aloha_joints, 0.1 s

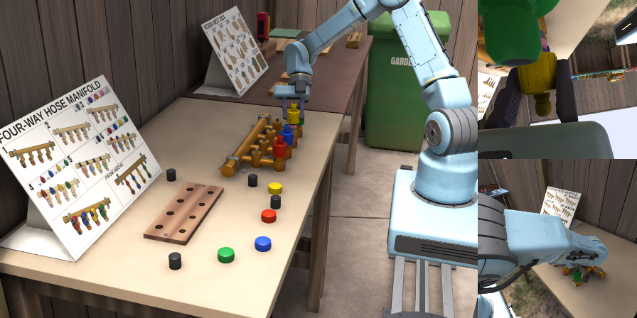R joints 58 42 42 103 -16 79 -149, 473 -132 100, -16 62 -77, -97 -25 0, 36. Torso joints 493. Camera 204 1311 662, 27 -86 -44, -95 -30 0
[1.014, 0.738, 0.738, 1.799, -0.283, 1.373, -2.598, 0.51, 0.493]

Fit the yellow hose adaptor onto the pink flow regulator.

[1.005, 0.756, 0.731, 1.805, -0.279, 1.344, -2.589, 0.37, 0.493]
